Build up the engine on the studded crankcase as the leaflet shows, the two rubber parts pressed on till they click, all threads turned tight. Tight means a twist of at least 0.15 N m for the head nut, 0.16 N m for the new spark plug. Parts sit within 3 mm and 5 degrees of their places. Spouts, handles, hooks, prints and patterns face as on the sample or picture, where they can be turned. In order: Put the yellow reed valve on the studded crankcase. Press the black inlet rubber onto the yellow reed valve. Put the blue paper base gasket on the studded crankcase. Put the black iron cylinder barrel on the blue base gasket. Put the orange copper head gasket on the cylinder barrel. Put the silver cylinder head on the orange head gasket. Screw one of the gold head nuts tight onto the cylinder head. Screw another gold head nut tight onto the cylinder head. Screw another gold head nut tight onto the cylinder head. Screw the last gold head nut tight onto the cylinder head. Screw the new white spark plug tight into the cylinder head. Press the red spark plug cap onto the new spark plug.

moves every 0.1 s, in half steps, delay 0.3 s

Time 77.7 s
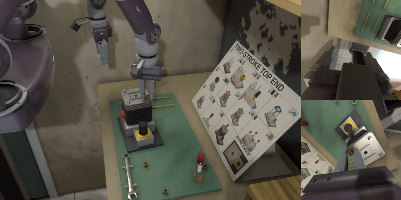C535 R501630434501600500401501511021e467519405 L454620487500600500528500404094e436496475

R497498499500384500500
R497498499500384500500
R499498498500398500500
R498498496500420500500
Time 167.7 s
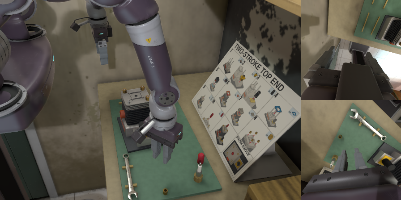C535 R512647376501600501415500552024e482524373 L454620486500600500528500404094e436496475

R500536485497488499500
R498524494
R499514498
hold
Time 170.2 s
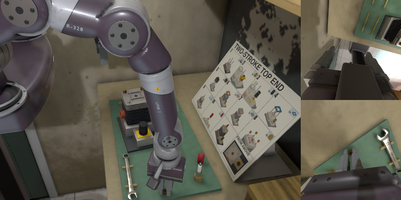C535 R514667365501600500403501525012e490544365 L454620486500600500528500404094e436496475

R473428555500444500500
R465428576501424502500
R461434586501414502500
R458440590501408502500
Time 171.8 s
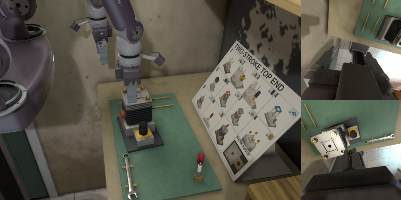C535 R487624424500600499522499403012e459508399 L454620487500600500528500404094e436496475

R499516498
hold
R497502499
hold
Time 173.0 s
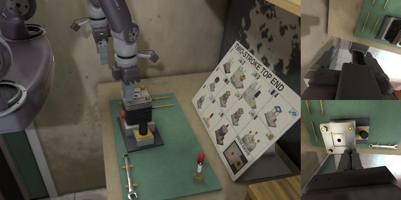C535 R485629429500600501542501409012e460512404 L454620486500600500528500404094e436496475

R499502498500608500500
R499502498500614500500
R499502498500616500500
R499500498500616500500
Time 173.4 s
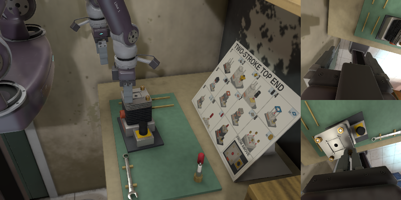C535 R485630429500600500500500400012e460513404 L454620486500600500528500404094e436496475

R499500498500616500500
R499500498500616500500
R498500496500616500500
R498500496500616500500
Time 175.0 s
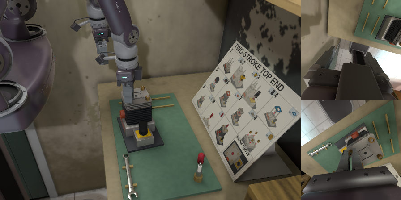C535 R485630429501600501523499597012e460513404 L454620486500600500528500404094e436496475

R496500500500614500500
R496500502500614500500
R496500502500610500500
R496500502500590500500
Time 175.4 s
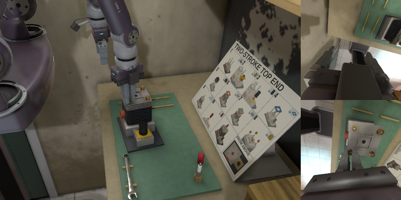C535 R485630429501600501588499547012e460513404 L454620486500600500528500404094e436496475

R498500501500566500500
R498500501500536500500
hold
hold
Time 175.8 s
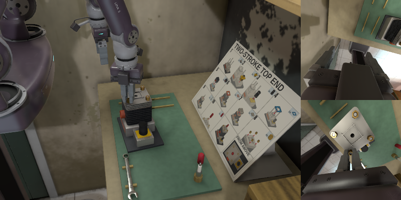C535 R485630429501600500596499473012e460513404 L454620486500600500528500404094e436496475

R498500501500500500510
R498500501500500500509
hold
hold
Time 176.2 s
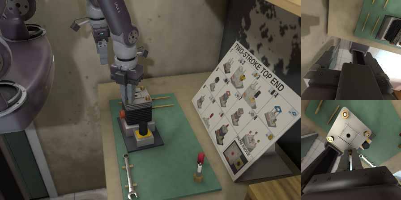C535 R485630429501600500590500457012e460513404 L454620486500600500528500404094e436496475

R497496499500494500500
R497496497500464500500
R498498496500430500500
R499498498500404500500
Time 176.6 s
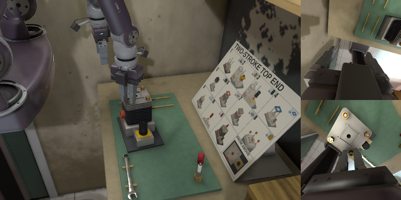C535 R485630430501600500590500457021e460513404 L454620487500600500528500404094e436496475

R499498498500390500500
R499498498500384500500
R499498498500386500500
R499498498501386502500
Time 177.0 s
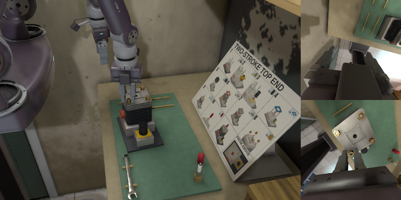C535 R485630429501600500600499501021e460513404 L454620486500600500528500404094e436496475

R497500497501384502500
R498500496500384500500
R499498498500384500500
R499498498500384500500
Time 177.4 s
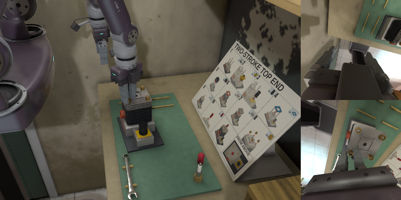C535 R485630430501600500566499575021e460513404 L454620487500600500528500404094e436496475

R497498499500384500500
R497498499500384500500
R499498498500384500500
R498498496500384500500
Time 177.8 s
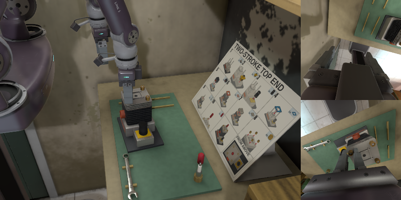C535 R485630429501600501486500599021e460513404 L454620486500600500528500404094e436496475

R498498496500384500500
R497498499500384500500
R497500499500384500500
R499500498500384500500
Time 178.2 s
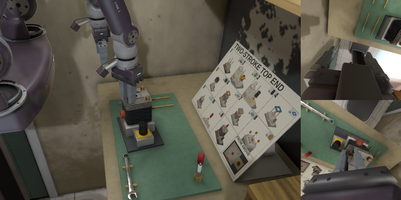C535 R485630429501600501416500554021e460512404 L454620486500600500528500404094e436496475

R498498496500384500500
R498498496500384500500
R499498498500384500500
R499498498500384500500
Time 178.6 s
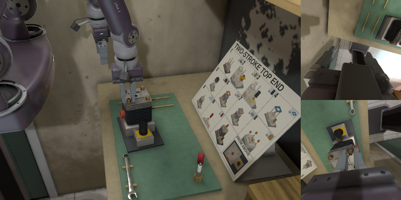C535 R485630430500600501404500472021e460513404 L454620486500600500528500404094e436496475

R497498499500388500500
R497498497500408500500
R498498496502434499486
R499498498502464499500
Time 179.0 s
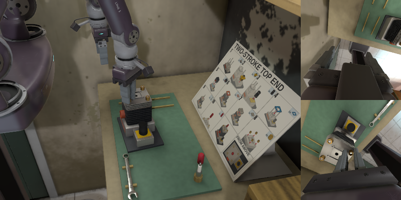C535 R485630429500600500458500409021e460513404 L454620486500600500528500404094e436496475

hold
hold
R499498498500506500500
R499498498500536500500
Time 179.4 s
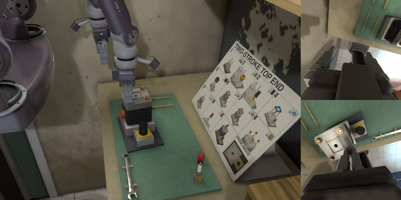C535 R485630429500600500508500400013e460513404 L454620486500600500528500404094e436496475

R499498498500570500500
R499498498500596500500
R499498498500610500500
R499498498500614500500
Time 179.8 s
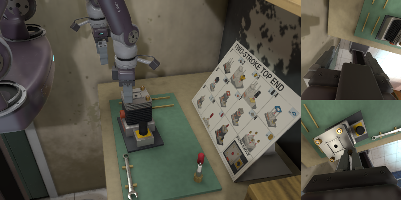C535 R485630429500600500498500400013e460513404 L454620486500600500528500404094e436496475

R499498498500616500500
R499500498500616500500
R498500496500616500500
R498500496500616500500e494504496 Le501500502
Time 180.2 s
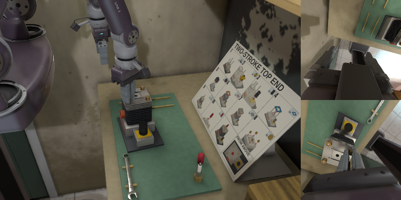C535 R485630430500600501429501429013e460513404 L454620487500600500528500404094e436496475

R498500496500616500500
R497500497500616500500
R497500497500616500500
R497500497500616500500
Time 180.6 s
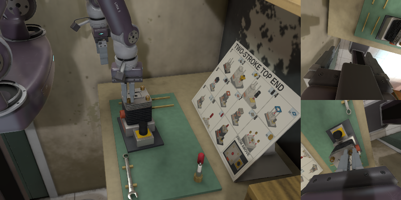C535 R485630430500600501400500507012e460513404 L454620487500600500528500404094e437496475

R497500497500616500500
R497500497500616500500
R497500497500616500500
R495500498500616500500
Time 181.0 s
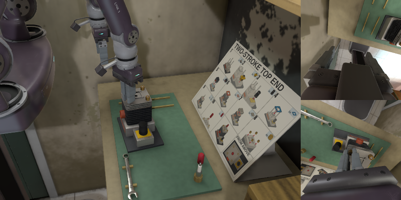C535 R485630430501600501440500580012e459513404 L454620486500600500528500404094e437496475

R496500500500616500500
R496500500501616502500
R496500500501616502500
R496500500500616500500
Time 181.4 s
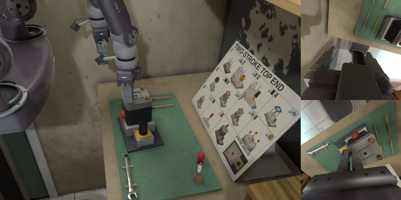C535 R485630429501600501521499598012e459513404 L454620486500600500528500404094e436496475

R496500500500616500500
R496500500500616500500
R497500499502612499500
R498500501502592499500
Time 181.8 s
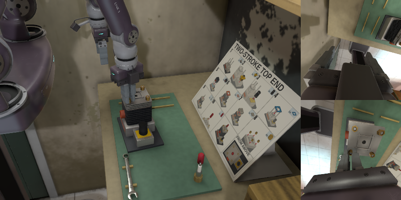C535 R485630429501600500587499549012e459513404 L454620486500600500528500404094e436496475

R498500501500566500500
R498500501500536500500
hold
hold
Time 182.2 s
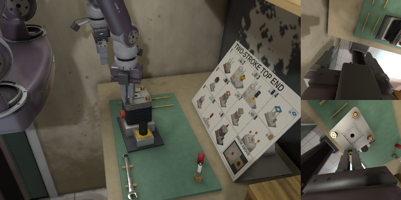C535 R485630429501600500596499472012e459513404 L454620486500600500528500404094e436496475

hold
R498498501500500500510
R498498501500500500509
hold
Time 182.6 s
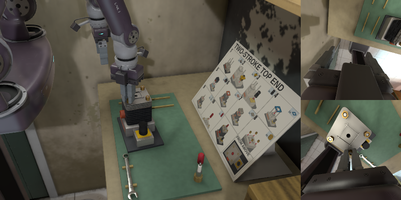C535 R485630429500600500590500457012e460513404 L454620486500600500528500404094e437496475

hold
R498500496502492499500
R498500496502464499500
R499498498500430500500
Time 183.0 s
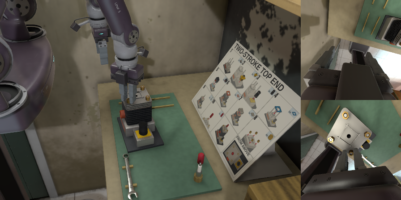C535 R485630430500600500590500457021e460513404 L454620487500600500528500404094e436496475

R499498498500404500500
R499498498500392500500
R497498499500386500500
R497498499500384500500
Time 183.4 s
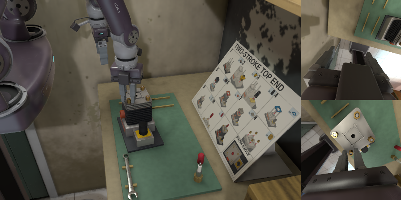C535 R485630429500600500600500491021e460513404 L454620486500600500528500404094e436496475

R498498496500384500500
R498498496500384500500
R499498498500384500500
R499498498500384500500
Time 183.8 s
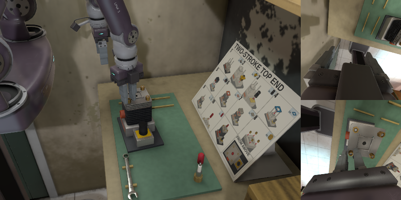C535 R485630430501600500573499568021e459513404 L454620487500600500528500404094e436496475

R499500498500384500500
R497500499500384500500
R497498499500384500500
R498498496500384500500
